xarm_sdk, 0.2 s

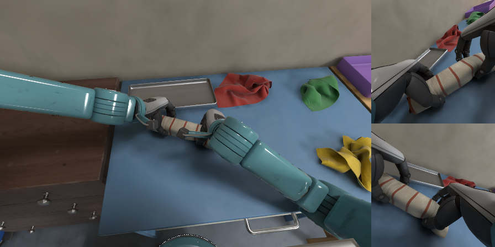R 460 -85 810, 15 27 -95, 91 -40 3, 28, tips 15 18 125, 21 72 125, 4 51 126. L 503 14 810, -10 -29 -95, -91 42 -3, 39, tips 15 -16 124, 21 -71 125, 4 -69 126. Base. Head -6 54. Camera 179 -7 1261, 58 -6 -81, -10 -99 0
right.set_servo_cartesian([459.7, -85.0, 809.9, 177.9, -17.7, 66.7])
right.set_gripper_position(248)
right.move_thumb(14.9, 18.2, 124.8)
right.move_index(21.2, 71.8, 125.3)
right.move_middle(4.3, 50.6, 126.0)
left.set_servo_cartesian([502.7, 14.3, 810.0, -178.0, -17.7, -115.4])
left.set_gripper_position(348)
left.move_thumb(15.5, -15.8, 124.4)
left.move_index(21.1, -70.7, 125.1)
left.move_middle(4.2, -69.5, 125.9)
base.move(0.0, 0.0, 0.0)
head.move(-5.8, 54.3)

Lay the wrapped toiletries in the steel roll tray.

right.set_servo_cartesian([460.8, -84.7, 818.5, 177.9, -17.7, 67.5])
right.set_gripper_position(117)
right.move_thumb(15.5, 26.9, 123.4)
right.move_index(21.0, 67.2, 124.4)
right.move_middle(4.4, 47.0, 124.2)
left.set_servo_cartesian([502.2, 15.3, 818.9, -178.0, -17.7, -115.0])
left.set_gripper_position(214)
left.move_thumb(14.9, -22.5, 123.5)
left.move_index(21.1, -67.8, 124.3)
left.move_middle(4.4, -65.4, 124.4)
base.move(0.2, 0.0, 0.0)
